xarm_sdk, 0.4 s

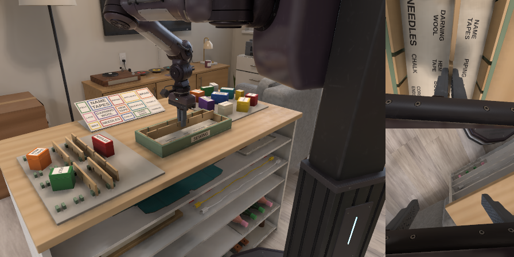R 393 -379 167, -1 0 -100, 0 100 0, 110. L 452 229 50, 0 0 -100, 91 42 0, 5. Base. Camera -489 490 467, 87 -28 -41, -31 -95 0
right.set_servo_cartesian([393.4, -379.4, 167.3, -180.0, -0.3, 179.8])
right.set_gripper_position(850)
left.set_servo_cartesian([452.2, 228.9, 50.1, -179.9, 0.1, 114.8])
left.set_gripper_position(40)
base.move(0.0, 0.0, 0.0)

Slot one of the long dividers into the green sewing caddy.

right.set_servo_cartesian([393.3, -379.3, 167.4, -179.9, -0.2, 179.8])
left.set_servo_cartesian([452.1, 228.7, 40.6, -179.9, 0.2, 114.9])
left.set_gripper_position(2)
base.move(-0.1, 0.0, 0.0)
